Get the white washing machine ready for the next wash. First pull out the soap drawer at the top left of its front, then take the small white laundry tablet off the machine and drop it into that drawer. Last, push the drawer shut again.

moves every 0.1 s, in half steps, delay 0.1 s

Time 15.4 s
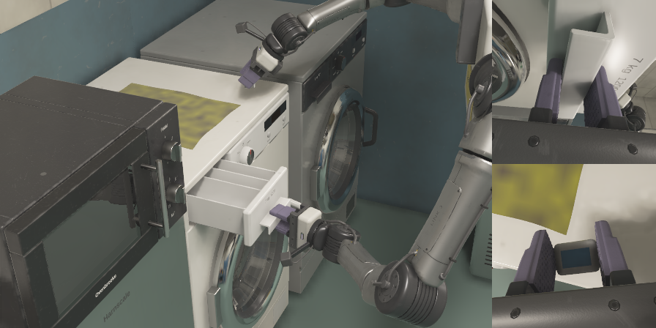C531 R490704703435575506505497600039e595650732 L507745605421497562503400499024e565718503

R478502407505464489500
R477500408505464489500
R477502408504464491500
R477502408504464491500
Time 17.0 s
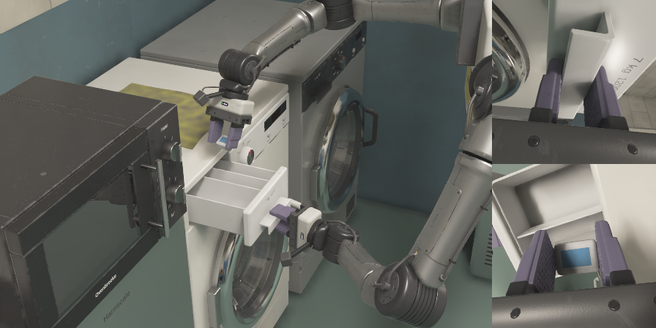C531 R478707619477592467416498555039e549648690 L507745605421497562503400498024e565719502

R506560422504480495500
R504584454502488496500
R502598479
R501600498
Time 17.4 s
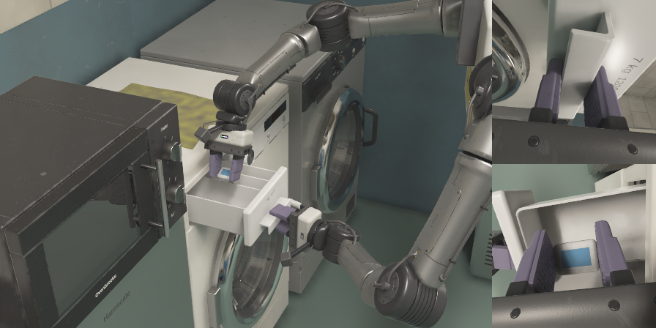C531 R479721605484593466410500543039e544656675 L507745605421497562503400498024e565719503

R500590500
R497570501
R500548500502500501514
R499524502
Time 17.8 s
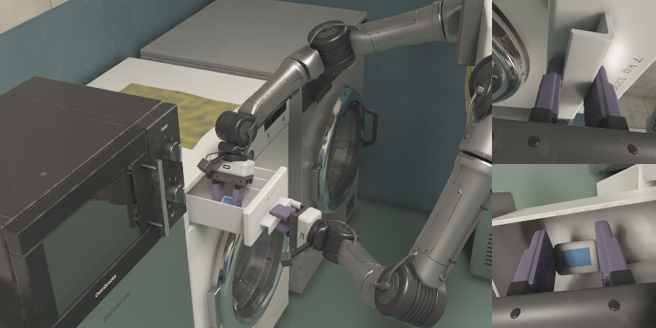C531 R479739604484593466410500544039e545668670 L507745605421497562503400498024e565719502

hold
hold
hold
hold
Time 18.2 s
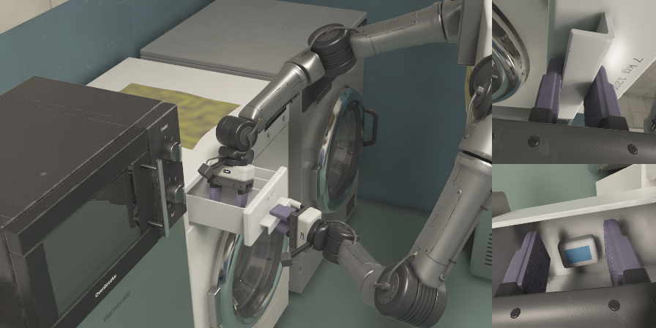C531 R479741604484593467410500544053e546670669 L507745605421497562503400498024e565719502

R498494499
R498474499
R500446500
R500420500
R498406499
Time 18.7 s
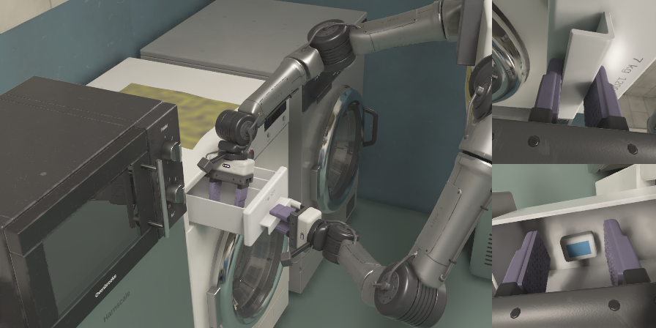C531 R479735604484593467410500544053e545666671 L507745605421497562503400498024e565719502

R498408499
R500424500
R500456500
hold
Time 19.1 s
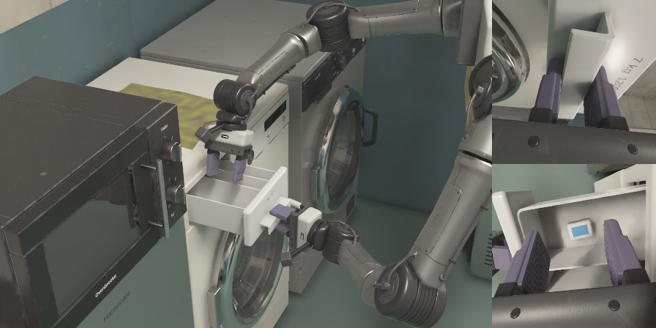C531 R479716604483593467410500544053e544655676 L507745605421497562503400498024e565719502

hold
hold
R519492508494508504500 L486498507
R539482516491514507500e521478560 L468498515
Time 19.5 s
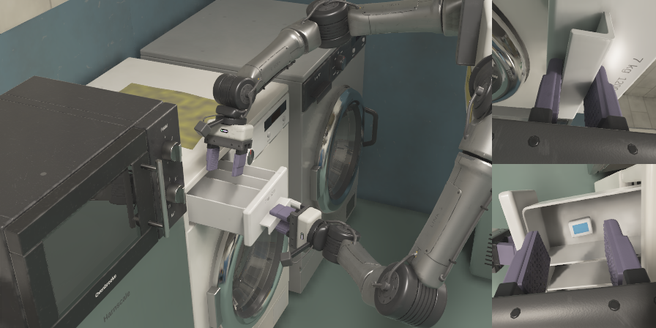C531 R480714604483593466410500544053e544654676 L507745605421497562503400498024e565719502

R556472527487520510500e529472577 L446498527
R564466528484524513500e539478585 L430498534
R570464529481526514500 L419498538
R574466530482526512500 L416498541
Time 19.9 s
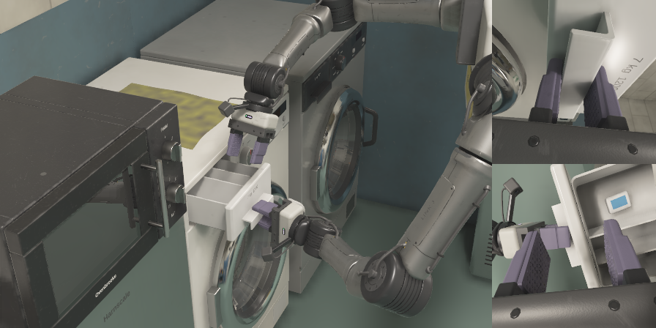C531 R493708610469587461419498558053e550650691 L495745611421497562503400498024e560718509

R573464528482526512500 L419498538
R568466528482526512500 L425498536e458478561
R559472524485522511500 L440498530e464478550
R546478519488516508500 L454498522e477484540
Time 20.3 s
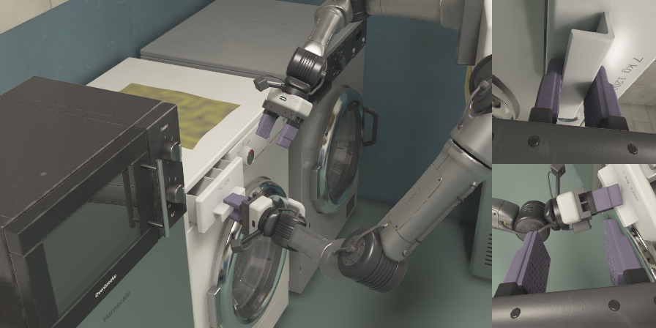C531 R508701616453577457432499573053e561650707 L478745619422496562503400498024e551715523

R527488509494510504500 L468498515
L476498512
L478498511
R497500501 L481498509
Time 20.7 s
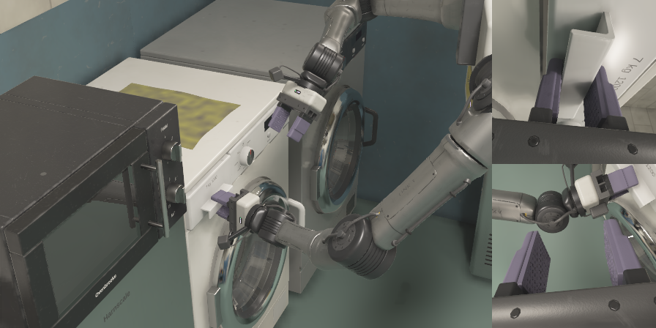C531 R513698617448574457436500577053e567653713 L472745622422496562503400498024e547712530

L481498509
L476498512
hold
L479498509
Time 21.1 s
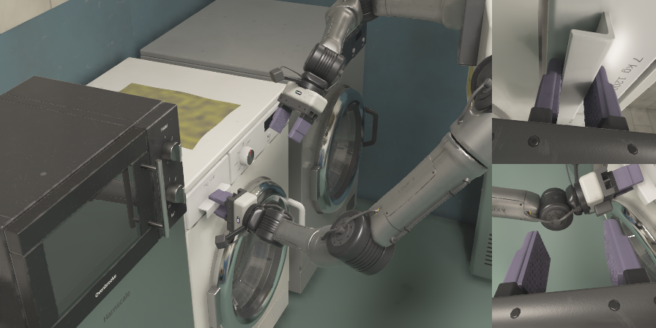C531 R514699617449574457436500577053e567653713 L471745623422496562503400498024e546711532

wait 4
R489496506
R486494507
R488494508
hold
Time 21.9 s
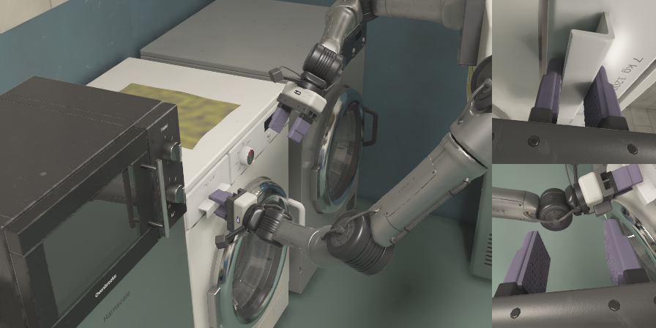C531 R513699617449575457436500577053e567653713 L471745623422496562503400498024e545711532

hold
hold
L489498506
L496498500500500500524
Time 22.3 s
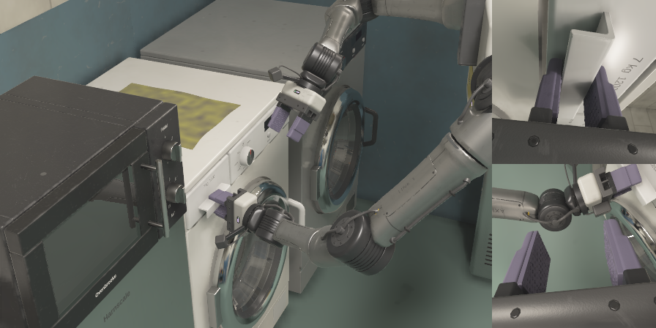C531 R513699618449575457436500577053e567653713 L471745623422496562503400498024e545711532

L497498501
hold
L497498501
hold
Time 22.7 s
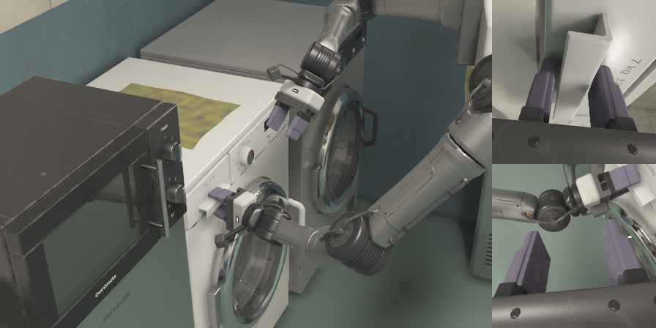C531 R512698618449574457436500577053e567652713 L470745623422496562503400498038e546712531

hold
L505502498
L518500492
L535500482498500499500
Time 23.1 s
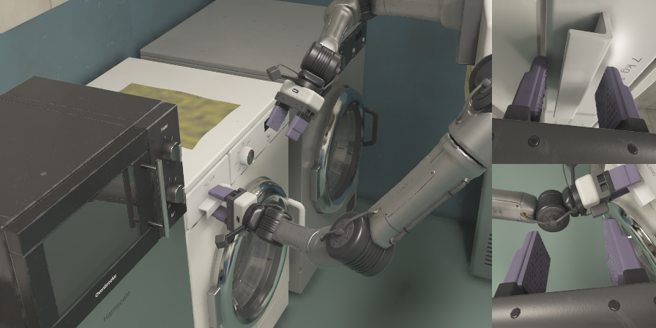C531 R512698618449574457436500577053e567652713 L471745622422496562503400498048e546712531

L553500472496500494500
L566496466495500487500
L570492466492500482500e531510429
L567490467489500478500e515496431
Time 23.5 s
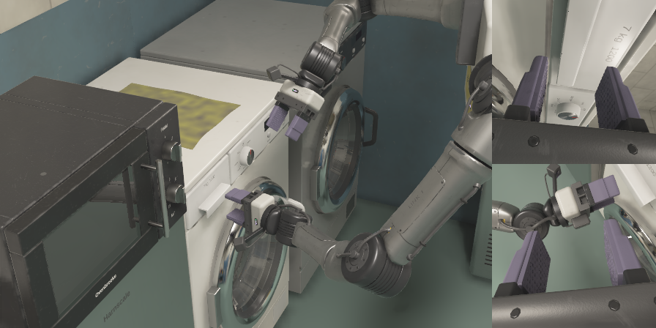C531 R512698618449574457436500577053e567652713 L483744616421504562496400502048e552716520

L559490472489500478500e503486441
L548492477491500481500e497484455
L527496487
L508500497497500497500
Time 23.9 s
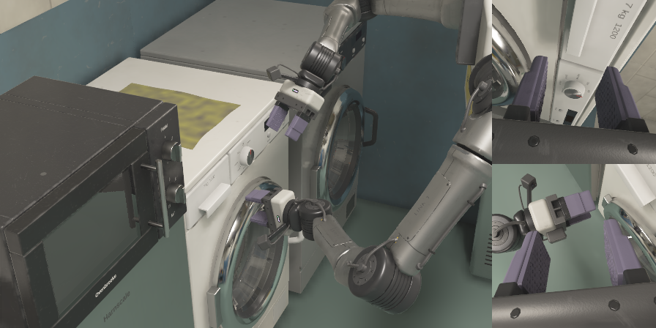C531 R512698618449574457436500577053e567652713 L495742611423520561482402509048e554714507

hold
hold
hold
hold
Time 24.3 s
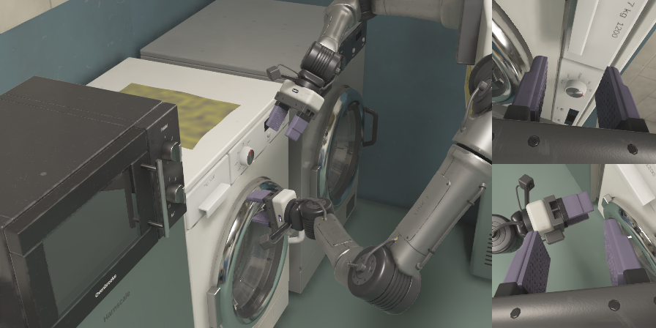C531 R512698618449574457436500577053e567652713 L496742611423521561481402510048e554713506

hold
hold
hold
hold
